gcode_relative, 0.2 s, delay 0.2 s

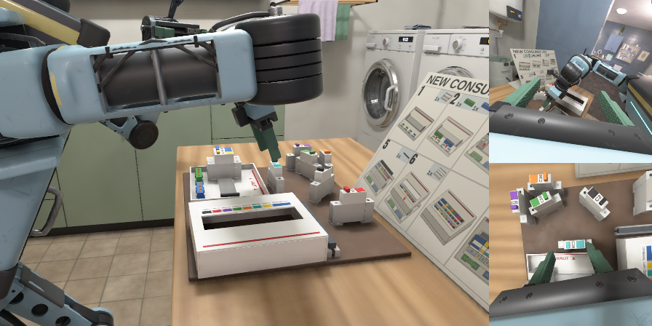R 508 -63 106, 34 -2 -94, -5 -100 0, 60. L 402 131 342, 25 -97 -7, -96 -25 7, 110. Base. Camera 182 -755 344, 34 88 -33, 93 -36 -1

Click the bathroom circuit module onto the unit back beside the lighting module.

T1 G91 G1 X0.5 Y-1.1 Z0.1 A0.0 B0.1 C-1.0 S60.2
